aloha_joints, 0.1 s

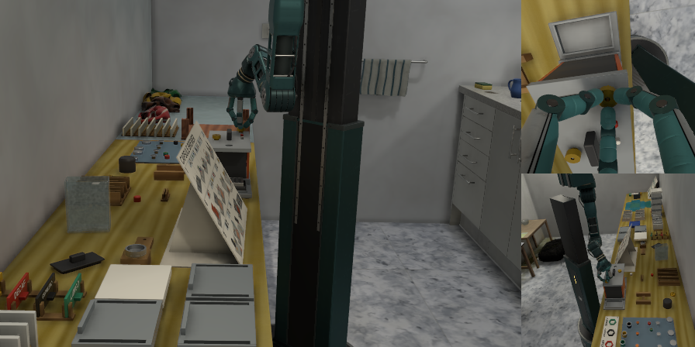R joints 125 3 115 25 -86 144, -84 -311 190, 1 0 -100, -10 99 0, 15, tips 0 -15 152, 14 8 153, -14 8 152. Torso joints 837. Base. Camera 1470 1143 620, -72 -63 -27, -66 75 3
[2.190, 0.044, 2.002, 0.442, -1.499, 2.515, 0.10, 0.000, -0.015, 0.152, 0.014, 0.008, 0.153, -0.014, 0.008, 0.152, 0.837, 0.000, 0.000, 0.000]

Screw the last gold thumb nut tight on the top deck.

[2.129, 0.007, 2.047, 0.244, -1.398, 2.799, 0.09, 0.000, -0.016, 0.153, 0.013, 0.007, 0.153, -0.013, 0.007, 0.152, 0.836, 0.000, 0.000, 0.000]
